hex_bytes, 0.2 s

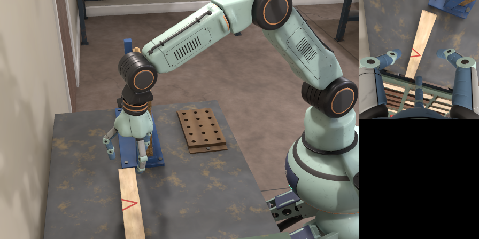R -116 724 903, -10 99 0, 99 10 -5, 83, tips 0 -49 146, 42 25 146, -43 24 146. Base. Camera 876, 1 56 83, 100 -1 0

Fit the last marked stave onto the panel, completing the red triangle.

6F08899D98517BC62869A800800800800800800800800800800800800
